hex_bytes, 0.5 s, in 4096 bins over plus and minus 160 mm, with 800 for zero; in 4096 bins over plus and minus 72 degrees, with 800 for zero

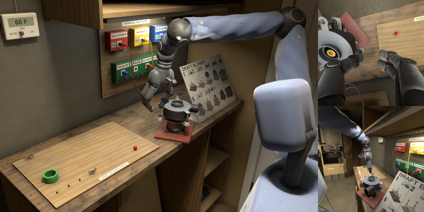R 6 484 1056, -13 99 11, -83 -5 -56, 40, tips 0 -32 176, 15 31 178, -15 30 178. Base. Camera 654, 2 42 91, 100 -4 0

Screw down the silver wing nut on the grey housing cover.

66B81D842800800800BD1800800800800800800800800800800800800
